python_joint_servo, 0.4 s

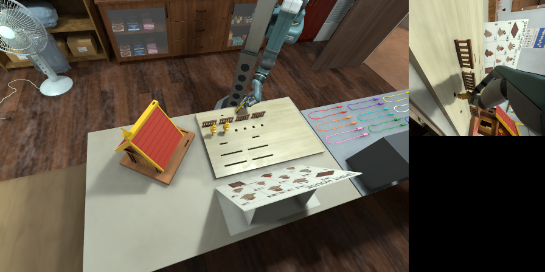R joints 98 51 117 -43 -59, -44 -566 879, -58 -40 -71, 57 -82 0, 0, tips 15 38 124, 16 54 126, 6 43 66. Torso joints 706. Base. Camera -77 -1279 1588, -11 54 -84, 94 32 8
arm.servo_j([1.717, 0.885, 2.037, -0.749, -1.028])
arm.gripper.move(0.000)
arm.move_thumb(0.015, 0.038, 0.124)
arm.move_index(0.016, 0.054, 0.126)
arm.move_middle(0.006, 0.043, 0.066)
torso.move(0.706)
base.move(0.000, 0.000, 0.000)

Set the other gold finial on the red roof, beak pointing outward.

arm.servo_j([1.716, 0.870, 2.042, -0.739, -1.028])
arm.move_thumb(0.016, 0.045, 0.122)
arm.move_index(0.017, 0.048, 0.123)
arm.move_middle(0.007, 0.045, 0.064)
